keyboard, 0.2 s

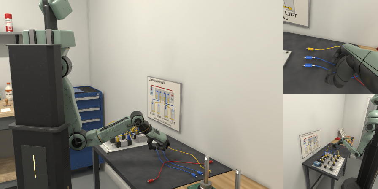R 95 629 1517, 0 97 26, 100 0 1, 13, tips 22 34 128, 24 79 130, 8 53 89, -13 48 80. Base. Camera 651, 0 19 98, 100 0 0

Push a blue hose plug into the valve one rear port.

> a1 f9 x3 thumb 0 2 0 index 0 -2 0
